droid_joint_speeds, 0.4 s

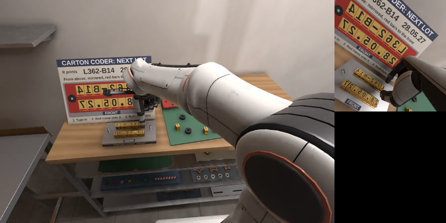R joints -28 0 113 -34 48 26, 548 221 72, -10 -2 -99, 99 3 -10, 17, tips 29 33 177, 30 80 178, 9 62 105, -14 57 94, -31 56 87. Torso joints 381. Base. Camera 23 152 593, 73 -5 -68, -7 -100 0

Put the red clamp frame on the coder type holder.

[0.00, -0.01, 0.00, 0.00, 0.01, -0.01, 0.84, -0.011, -0.026, -0.001, -0.001, 0.008, 0.000, 0.000, -0.002, 0.003, 0.000, 0.000, 0.000, 0.000, 0.000, 0.000, 0.000, 0.000, 0.000, 0.000]
